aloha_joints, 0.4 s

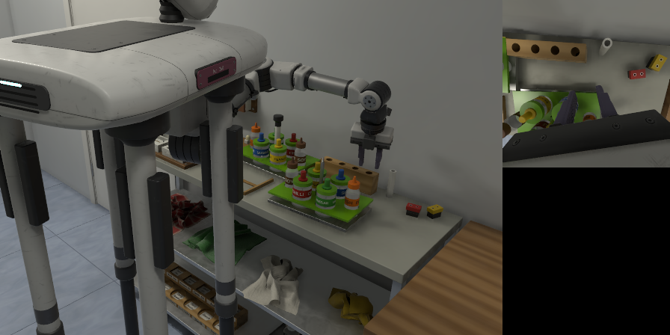R joints -3 106 88 105 88 91 77, 603 -375 141, 24 1 -97, 3 -100 0, 36. Torso joints 603. Base. Camera -710 -616 709, 82 39 -42, 44 -90 2
[-0.052, 1.852, 1.544, 1.826, 1.532, 1.587, 1.340, 0.33, 0.603, 0.000, 0.000, 0.000]

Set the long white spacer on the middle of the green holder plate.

[0.051, 1.793, 1.605, 1.541, 1.603, 1.514, 1.695, 0.33, 0.603, 0.000, 0.000, 0.000]
